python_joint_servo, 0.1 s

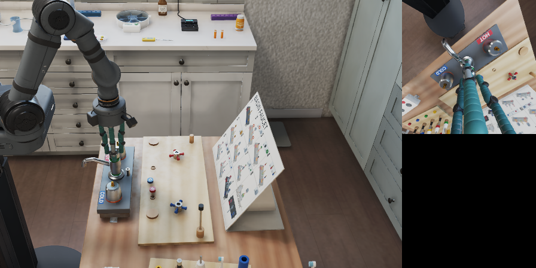R joints 58 -84 20 138 -6 25 -166, 367 -22 154, 0 0 -100, -10 100 0, 38. Torso joints 868. Base. Camera 532 -1168 1093, 9 79 -60, 100 -8 4
arm.servo_j([1.013, -1.470, 0.353, 2.412, -0.099, 0.437, -2.905])
arm.gripper.move(0.038)
torso.move(0.868)
base.move(0.000, 0.000, 0.000)

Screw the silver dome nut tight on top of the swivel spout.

arm.servo_j([1.013, -1.469, 0.352, 2.412, -0.099, 0.437, -2.922])
arm.gripper.move(0.026)
